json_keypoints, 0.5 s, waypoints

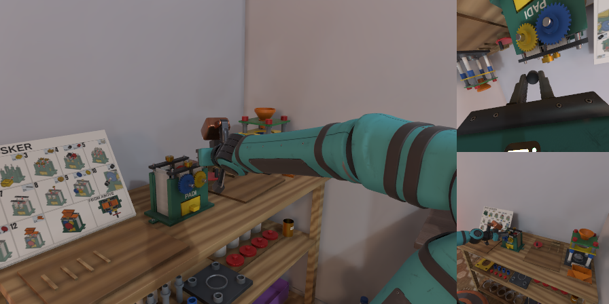R 531 -170 202, 90 -35 -28, 37 93 6, 23. Base. Camera -149 453 464, 66 -70 -26, -73 -69 0
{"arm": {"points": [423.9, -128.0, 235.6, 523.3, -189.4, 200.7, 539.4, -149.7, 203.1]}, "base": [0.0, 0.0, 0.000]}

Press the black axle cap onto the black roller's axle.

{"arm": {"points": [380.9, -125.6, 183.5, 496.5, -149.1, 159.3, 498.8, -128.9, 159.2]}, "base": [0.0, 0.1, 0.000]}
